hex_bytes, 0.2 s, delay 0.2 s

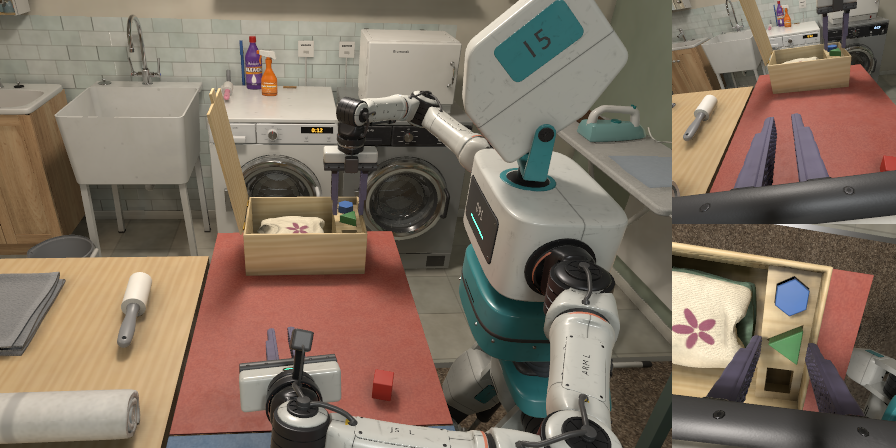R 51 639 1187, 0 100 0, 100 0 7, 55. L -67 569 624, -17 31 94, 98 0 18, 20. Base. Camera 773, 2 50 87, 100 -3 0

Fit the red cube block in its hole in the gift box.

7CD8057258057E481C91D800800800800800800D87800800800
